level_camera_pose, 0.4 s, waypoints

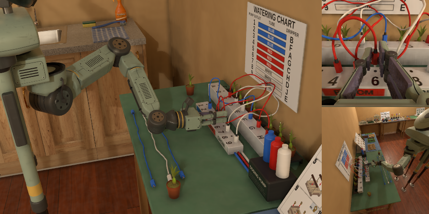R 186 643 1222, 98 6 21, 21 0 -98, 13. Base. Camera 720, -3 44 90, 100 6 0
R546661555598506521521500402013 B500500500

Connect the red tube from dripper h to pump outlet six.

R546665555598506521521500402000
